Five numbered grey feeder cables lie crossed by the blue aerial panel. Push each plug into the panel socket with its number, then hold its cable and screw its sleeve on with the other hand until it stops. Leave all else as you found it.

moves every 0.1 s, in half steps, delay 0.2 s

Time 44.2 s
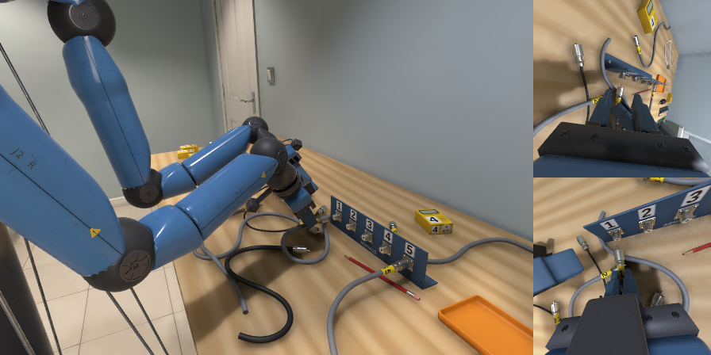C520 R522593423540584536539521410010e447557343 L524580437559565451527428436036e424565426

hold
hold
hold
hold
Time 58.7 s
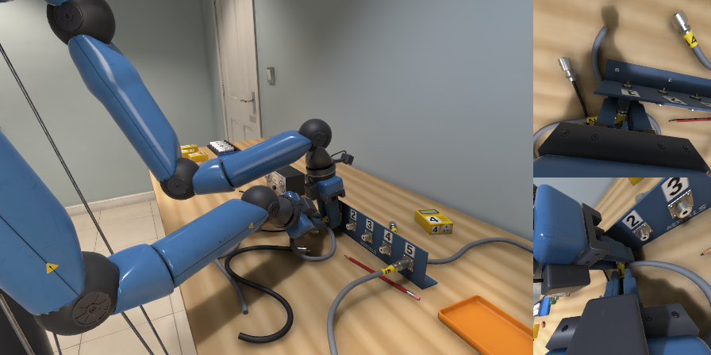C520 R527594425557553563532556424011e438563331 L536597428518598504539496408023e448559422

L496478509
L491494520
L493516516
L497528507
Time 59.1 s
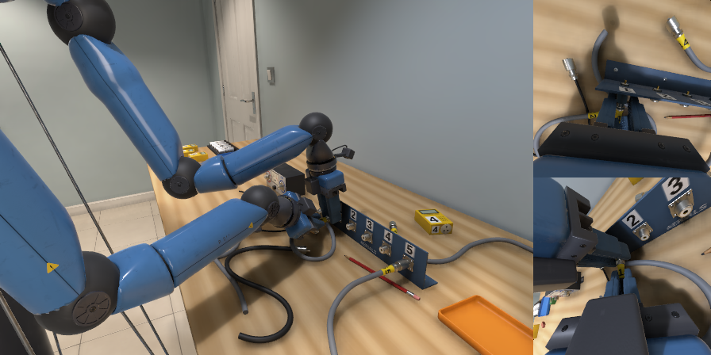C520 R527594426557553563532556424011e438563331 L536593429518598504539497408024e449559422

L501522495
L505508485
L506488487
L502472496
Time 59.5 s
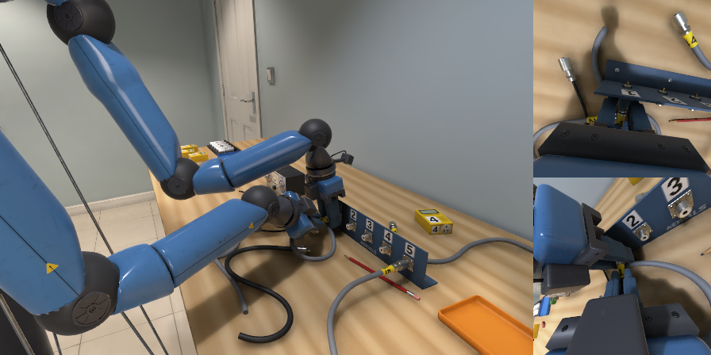C520 R527594425557553563532556424011e438563331 L536597428518598504539496408023e448559422

L496478509
L491494520
L491516517
L497528507
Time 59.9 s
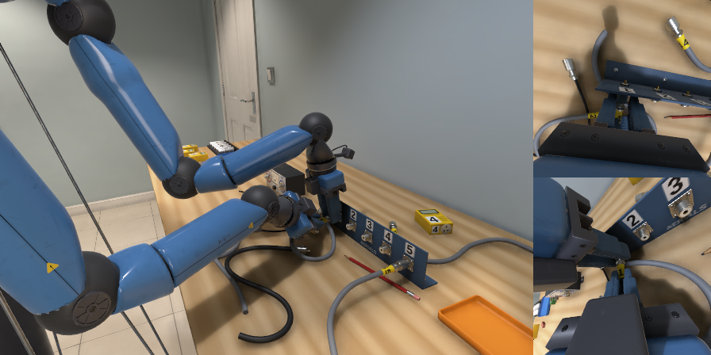C520 R527594426557553563532556424011e438563331 L536593429518598504539497408024e449559422

L501524495
L505508485
L505486485
L501472495
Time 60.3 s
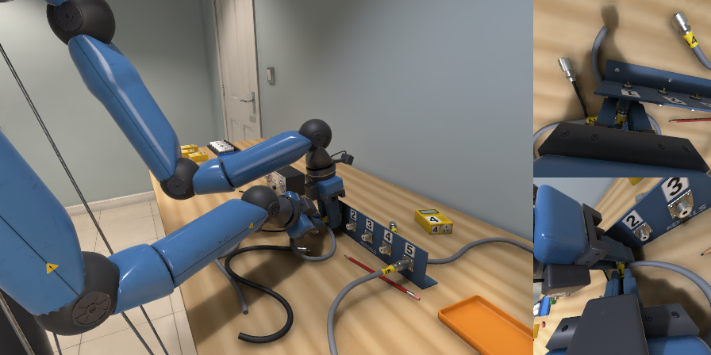C520 R527594425557553563532556424011e438563331 L536597429518598504539496408023e448559422

L499478503
L496490509
hold
hold
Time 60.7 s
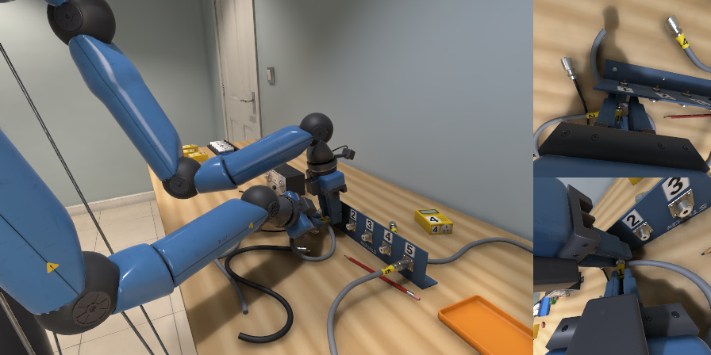C520 R527594426557553563532556424011e438563331 L536593428518598504539497408024e449559422

hold
L497500507
L496502512
L496516509
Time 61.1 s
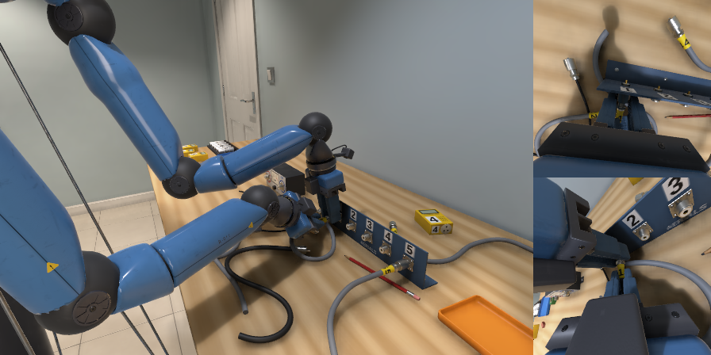C520 R527594426557553563532556424011e438563331 L536593429518598504539497408024e449559422

L498528504500500500500
L501524495
L505512485
L505488485
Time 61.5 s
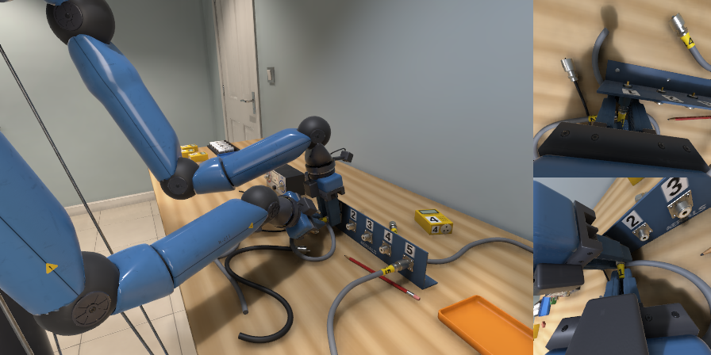C520 R527594425557553563532556424011e438562331 L536596429519598503539496408024e448559422

L501472495
L499478503
L496488509
hold
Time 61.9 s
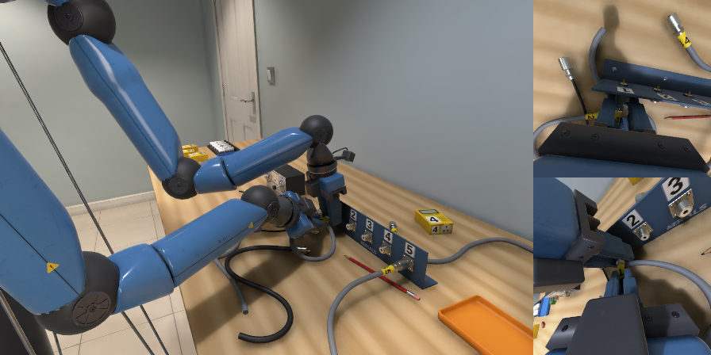C520 R527594426557553563532556424011e438563331 L536594428518598504539496408024e449559422

hold
hold
L497500507
L495502510
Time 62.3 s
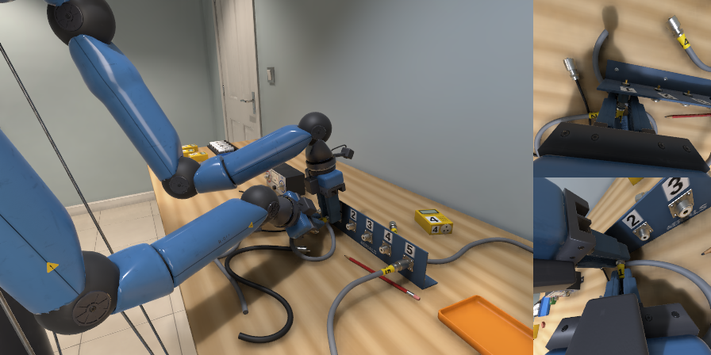C520 R527594426557553563532556424011e438563331 L536593429518598504539496408024e449559422

L495516508
L498528504
L501526495
L505512485
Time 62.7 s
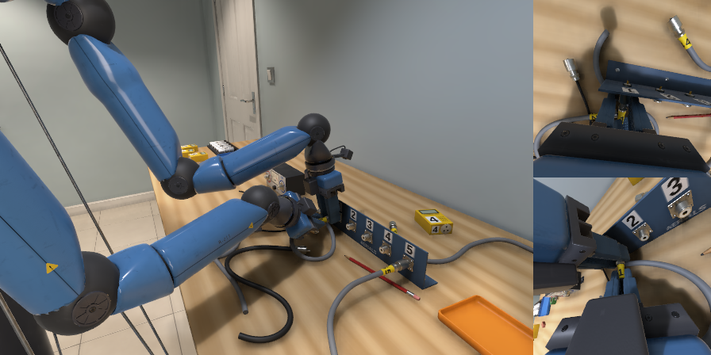C520 R527594425557553563532556424011e438562331 L535595429519598503539495408025e448559422

L506488487
L501472495
L499476503
L496490509
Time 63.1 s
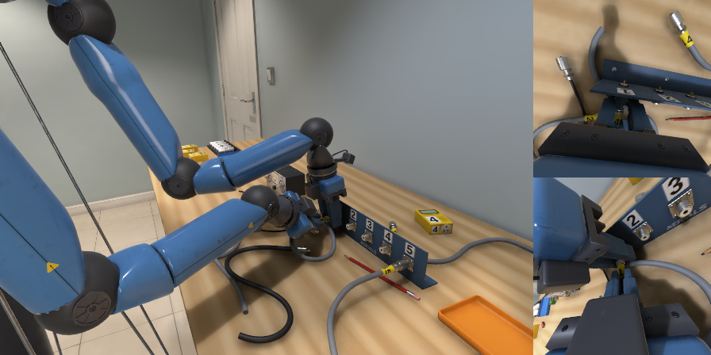C520 R527594426557553563532556424011e438563331 L536596428518598504539496408024e448559422

hold
hold
hold
L500502500
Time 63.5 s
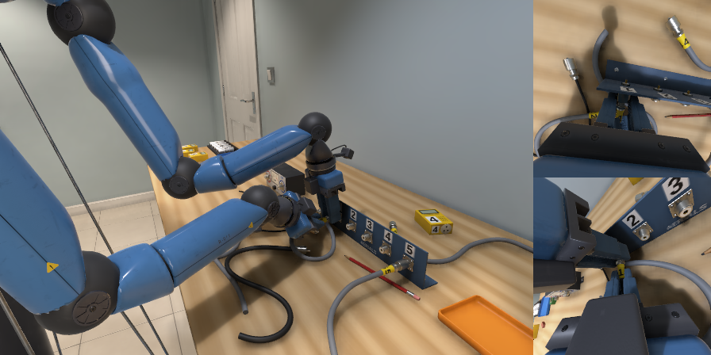C520 R527594426557553563532556424011e438563331 L536593429518598504539496408024e448559422

L500506500503500501476
hold
L500502500500500500500
hold
L498500501
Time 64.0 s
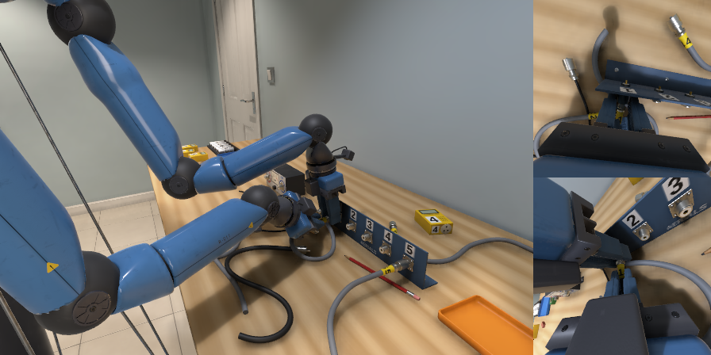C520 R527594426557553563532556424011e438563331 L536594429518598505539497408024e448559422

hold
L498500501504500502500
L498500504520500509500
L498500504538500517500
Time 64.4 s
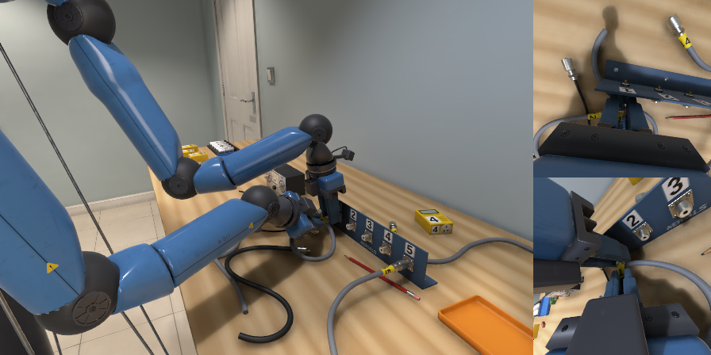C520 R527594425557553563532556424011e438563331 L536594428518598505539497408017e448559422

L498502504545500520500
L498502504542500519510
L498500504526500512506
hold
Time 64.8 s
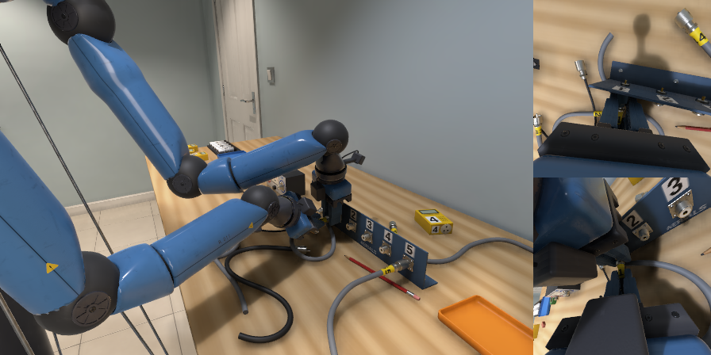C520 R527594425557553563532556424011e438562331 L536594429507595531538527411018e453557418

hold
L499500503
hold
hold
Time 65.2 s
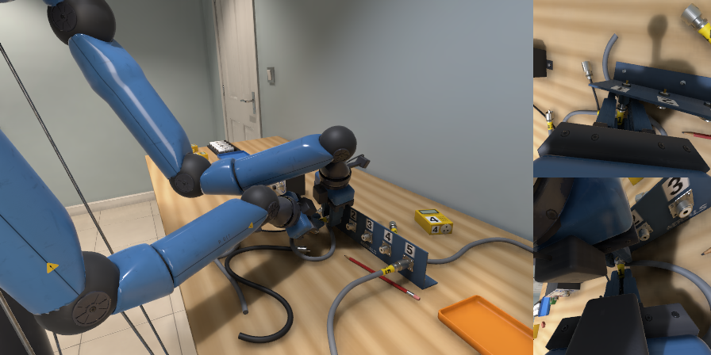C520 R527594426557553563532556424011e438563331 L535594429503592538537535414024e455555415

hold
hold
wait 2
R500498500500500500514 L500498500500500500503
hold
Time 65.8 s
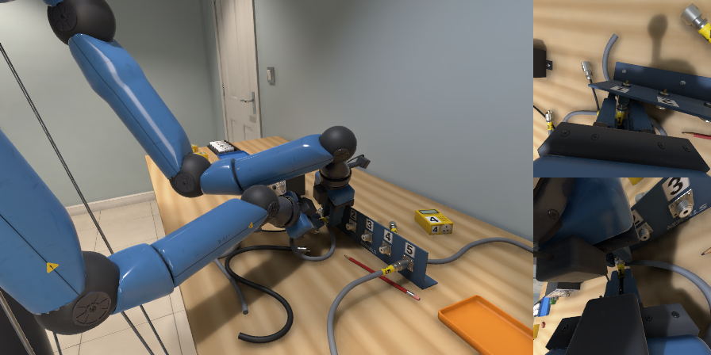C520 R527594426557553563532556424011e438563331 L535594429503592538537535414024e456555415

hold
L499500498
hold
hold
hold
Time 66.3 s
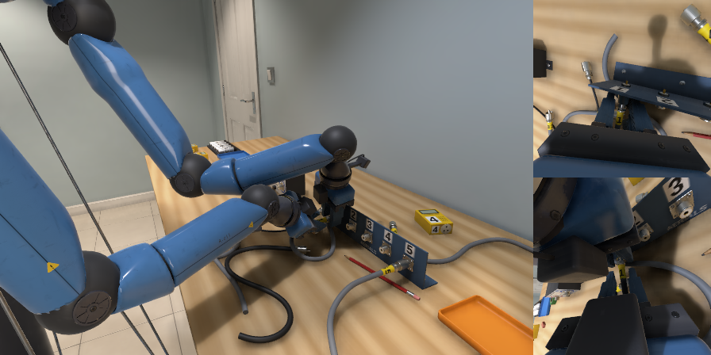C520 R527594426557553563532556424025e438562331 L535594429503592538537535414027e456555415

hold
L500498500
hold
R494492494 L498488497492500495500
R485478483 L495472491476500487500
R476460475498500501505 L488466496456500482509
R471440468497502502500 L479468503442500477500
